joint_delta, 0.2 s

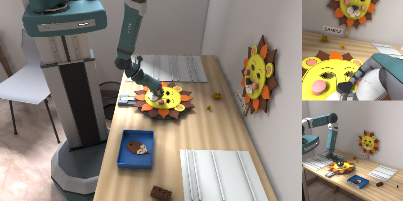R joints -60 77 120 -61 34, 243 386 58, -19 35 -92, 83 55 4, 15, tips 16 25 124, 15 65 125, 7 45 63. Torso joints 824. Base. Camera 1037 86 695, -74 25 -62, 32 95 0

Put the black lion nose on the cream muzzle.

R501501499500499485t500508498i501492498m500500500
